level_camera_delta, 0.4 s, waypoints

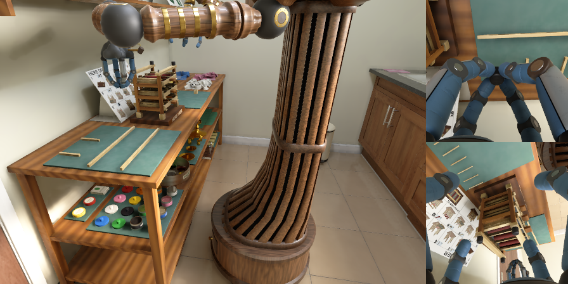R -171 124 1630, -14 97 -22, 18 -19 -97, 140, tips 0 -80 179, 79 0 179, 0 79 179, -79 0 179. L -404 255 1103, -2 100 0, 55 0 -84, 15, tips 0 17 178, 17 0 178, 0 -18 178, -17 0 178. Base. Camera 1302, 0 44 90, 100 0 0

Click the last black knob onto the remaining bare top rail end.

R500499500500500500501t500500500i500500500m500500500r500500500 L559444561501500499485t500483490i476502485m501524485r525499484 B500500500
